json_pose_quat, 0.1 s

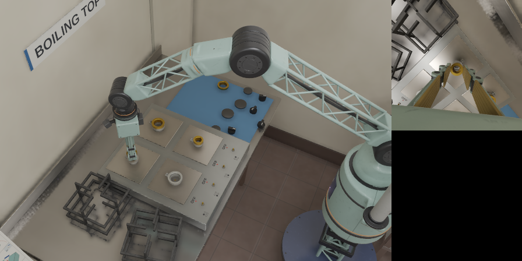R 930 343 960, 0 -1 -100, 64 -77 0, 41. Camera 269 1171 2376, 26 -57 -78, -89 -45 3
{"arm": {"position": [0.930, 0.343, 0.960], "rotation": [0.003, 0.941, 0.340, -0.003], "gripper": 0.041}}

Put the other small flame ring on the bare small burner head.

{"arm": {"position": [0.929, 0.342, 0.952], "rotation": [0.001, 0.940, 0.340, 0.000], "gripper": 0.032}}
